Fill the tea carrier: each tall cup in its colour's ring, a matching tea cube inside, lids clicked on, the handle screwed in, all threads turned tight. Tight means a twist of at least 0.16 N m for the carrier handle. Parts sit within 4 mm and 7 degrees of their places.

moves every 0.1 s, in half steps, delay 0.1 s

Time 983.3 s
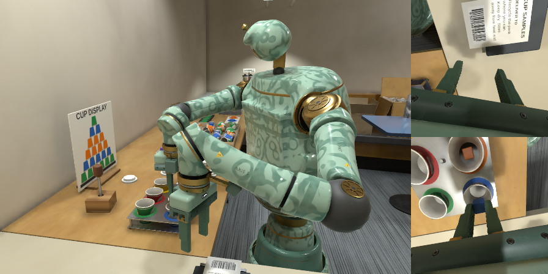C516 R478605452500600500598500482019e475558524 L495601389500600500448500415057e562566368

R497552500
R500548500e510538500
R500536500e510530500
R500520500e506518499
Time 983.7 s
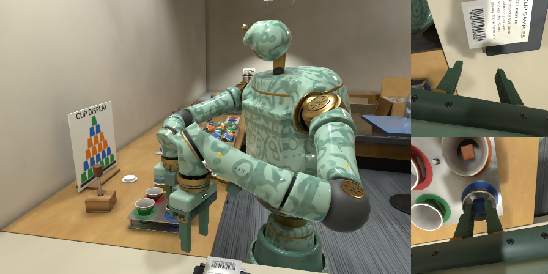C516 R477615452500600500598500482019e477565524 L495601389500600500448500415057e562566368

R502508501500500500510
R502502501500500500503
hold
hold
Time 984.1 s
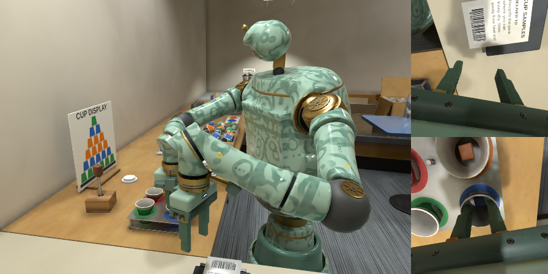C516 R478618452500600500598500482025e477567524 L495601389500600500448500415057e562566368

hold
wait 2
R502480501
R501460506
R498442526
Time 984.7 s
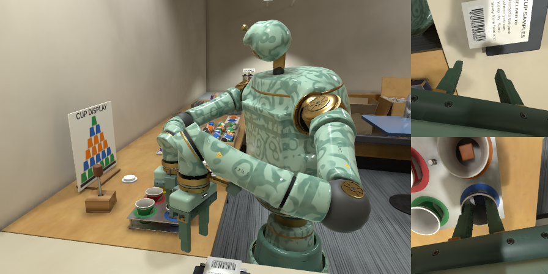C516 R478615452500600500598500482022e477566524 L495601389500600500448500415057e562567368

R496438552
R494454581500498500500
R493474602500496500511
R491490611e478498606
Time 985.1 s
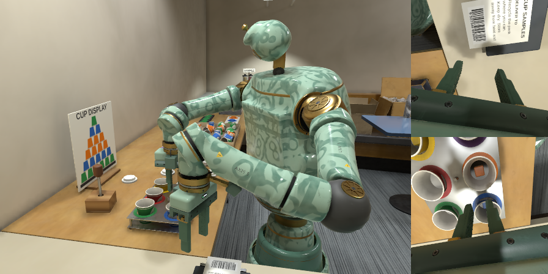C516 R477605464500600499599500483022e471559534 L495601389500600500448500415057e562567368

R491496616503498500500e487504610
R492500617503498500500
R492502617503496500500
R493502615
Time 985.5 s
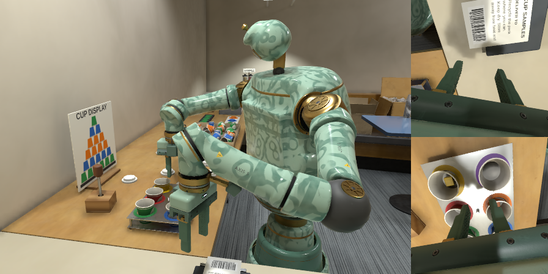C516 R475604488500600499599500485033e468559556 L495601389500600500448500415057e562566368

R491500616501496498500e520504613
R491500616e530504613
R493502615503498500500e539500612
R493500615503498500500e548494609
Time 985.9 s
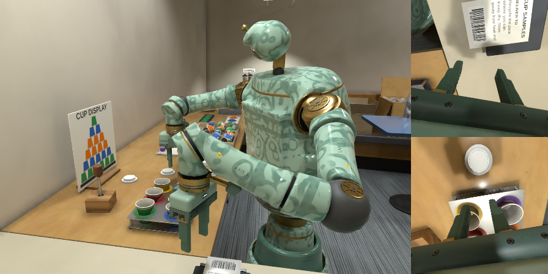C516 R473604511500600499599500487033e472560580 L495601389500600500448500415057e562567368

R492500617503496500500
R492500614
R491502616502498501500
R492500614500496500500
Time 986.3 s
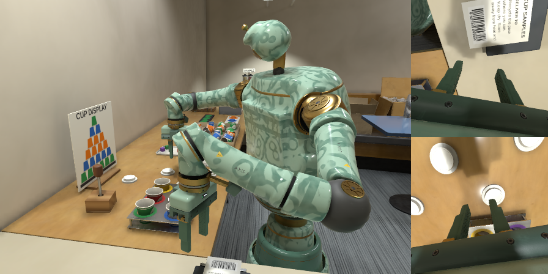C516 R471604535500600500599500489033e484558603 L495601389500600500448500415057e562567368

R493500615
R492500614503498500500
R493500612503498500500
R492498614502496501500
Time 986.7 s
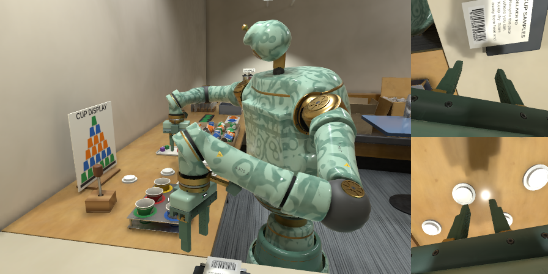C516 R469605558500600500600500491033e501551620 L495601389500600500448500415057e562567368

R492498614
R492500614500496500500
R493500612
R492498614503498500500
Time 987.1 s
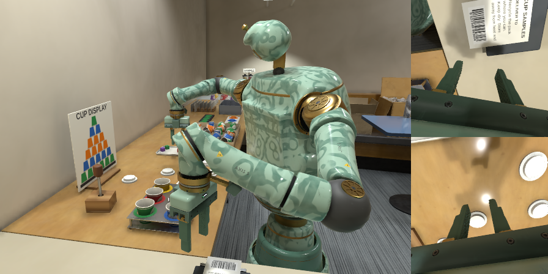C516 R467605582500600499600500493033e518541630 L495601389500600500448500415057e562567368

R493498610503496500500
R493500612
R493502612500496500500e538488506
R493510610502496501500
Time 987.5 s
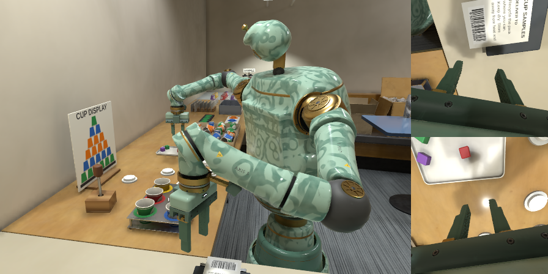C516 R466605605501600500600499495033e529533632 L495601389500600500448500415057e562567368

R494520598
R496528569
R498530539
R499522514
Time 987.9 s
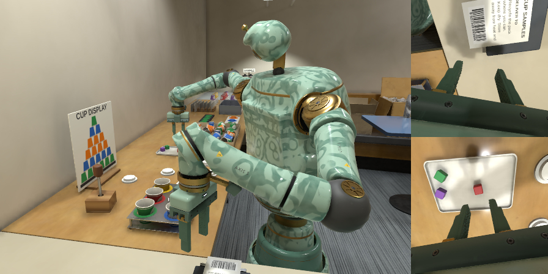C516 R464609623500600500600500497033e533533633 L495601389500600500448500415057e562567368

R499508504
hold
hold
hold
hold
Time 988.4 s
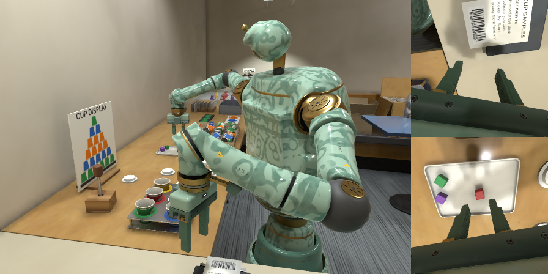C516 R464611624500600500600500497033e532533633 L495601389500600500448500415057e562567368

R501500498
hold
R501500498
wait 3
R500512500
R500528500
R500548500500502500500
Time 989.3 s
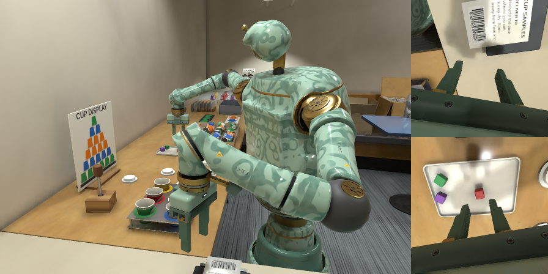C516 R464612624500600500600500497033e532533633 L495601389500600500448500415057e562567368

R502560501
R503554500500502500500
R503538500
R501520498
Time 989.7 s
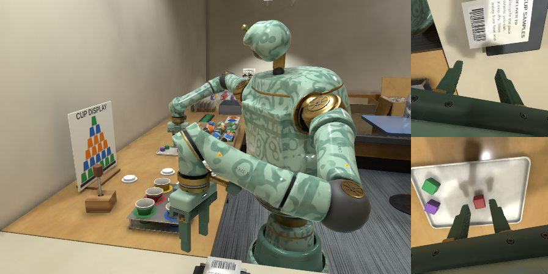C516 R464623624500600500600500495033e528536632 L495601389500600500448500415057e562567368

R500510500
hold
hold
R500498500499500502483
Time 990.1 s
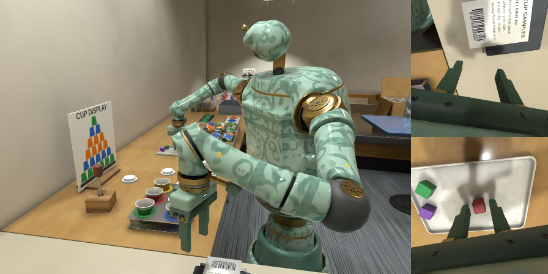C516 R464626624500600500600500495033e527537632 L495601389500600500448500415057e562567368

hold
hold
hold
R500498500500500500496
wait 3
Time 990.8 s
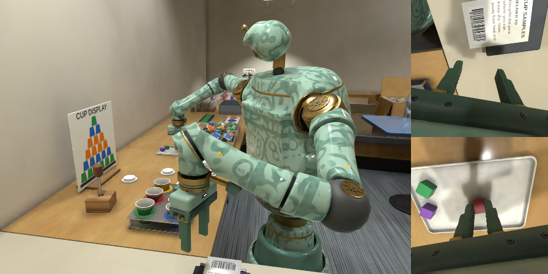C516 R464626624500600500600500495019e528537632 L495601389500600500448500415057e562567368

R503480500
R502456497
R501428488
R499410474e520490503
R497412448e512494501
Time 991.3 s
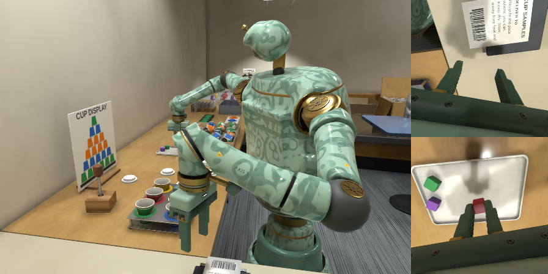C516 R464618623499600500600501495019e530534632 L495601389500600500448500415057e562567368

R496426422498502499500
R496454402500504497500
R495476391498504499500
R494492385500504500500
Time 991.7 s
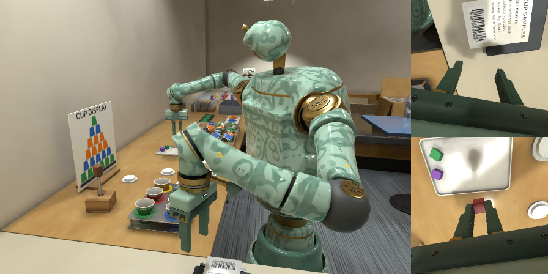C516 R464602608500600500600500494019e530533632 L495601389500600500448500415057e562567368

R495498384
R495500384498502499500
R495500384498504499500
R494500385
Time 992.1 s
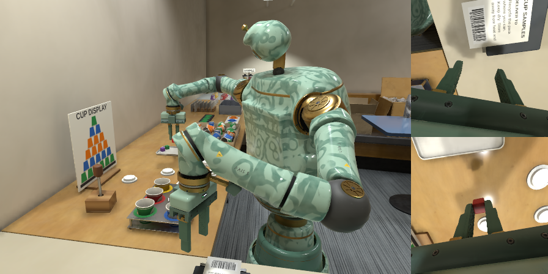C516 R462601584500600500600500492019e518540630 L495601389500600500448500415057e562567368

R495498384497504500500e420550457
R495498384e416544445
R494498385500504500500e414538435
R494500385500504500500
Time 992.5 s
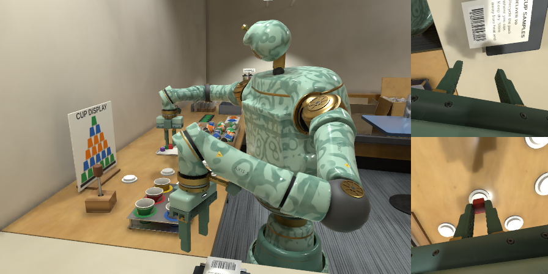C516 R461601560500600500599500490019e501551620 L495601389500600500448500415057e562566368

R495500386
R497498385497502500500
R497498385497504500500
R495498386
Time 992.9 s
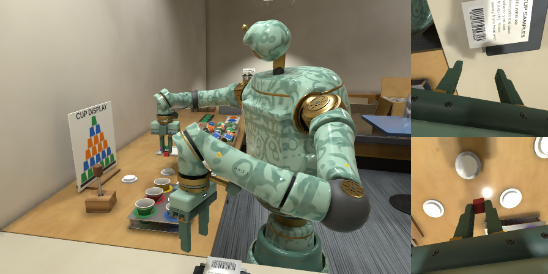C516 R460601536500600500599500488019e484557604 L495601389500600500448500415057e562566368

R495500384500502500500
R495500384500502500500
R495498384499504502500e463508392
R495498386497504500500
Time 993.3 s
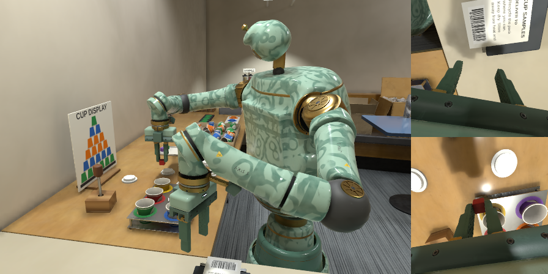C516 R459601512501600501599499486019e472557582 L495601389500600500448500415057e562566368

R495500386497504500500
R494502388497504500500
R495506396
R496512422499502502500
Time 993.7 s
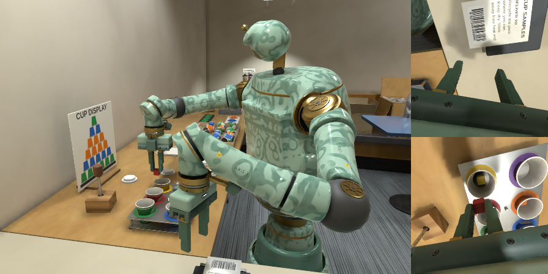C516 R457602488501600500599500483019e468558559 L495601389500600500448500415057e562566368

R497516448e507518448
R498512476
hold
hold
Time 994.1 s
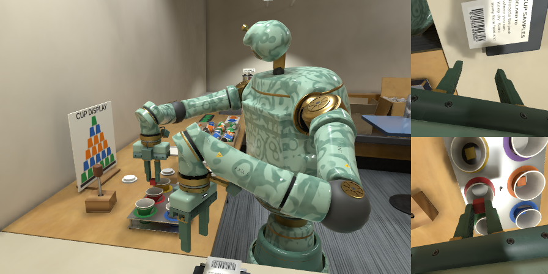C516 R457604476500600500598500482019e469560546 L495601389500600500448500415057e562567368

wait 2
R500500500
hold
R502506501
R503518502
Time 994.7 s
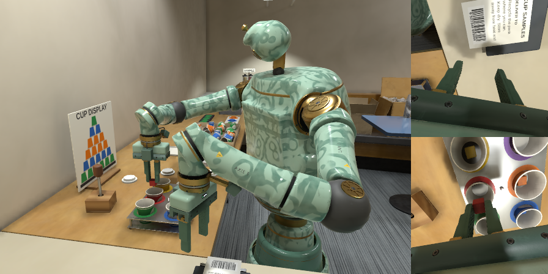C516 R457604476500600500598500482019e469560547 L495601389500600500448500415057e562567368

R503534502
R502550501
R500554500
R500542500
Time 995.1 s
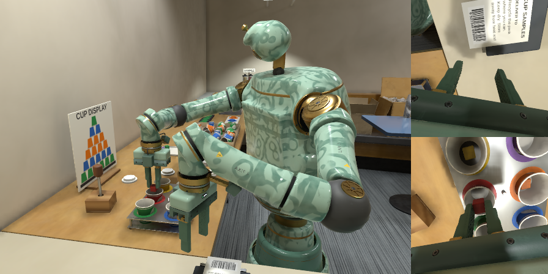C516 R457611476500600500598500482019e470565547 L495601389500600500448500415057e562567368

R502528501
R502514501
R502506501500500500510
R500500500500500500503
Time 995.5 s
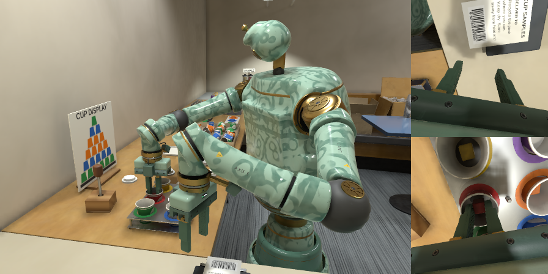C516 R457618476500600500598500482019e471569547 L495601389500600500448500415057e562567368

hold
hold
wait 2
R502480501
R501460506
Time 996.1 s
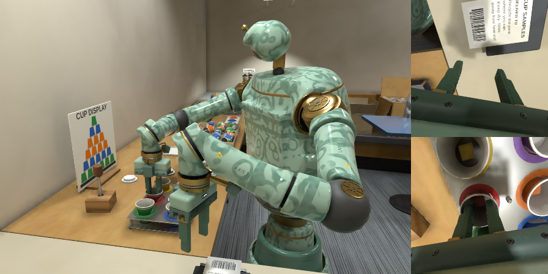C516 R457618476500600500598500482022e471569547 L495601389500600500448500415057e562567368

R500442527
R498438553
R494452581498508499500e492472577
R493474600501516498511e501486596
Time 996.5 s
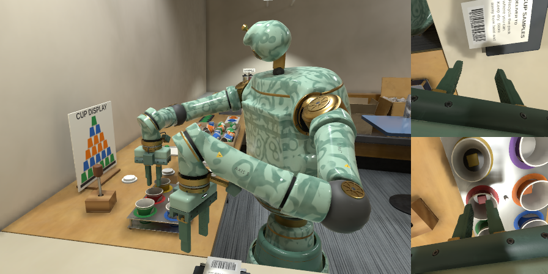C516 R457608481500600500598500482022e469562552 L495601389500600500448500415057e562567368

R494490611501520498500
R495498614501518498500
R493500615501518498500
R495500616501516498500
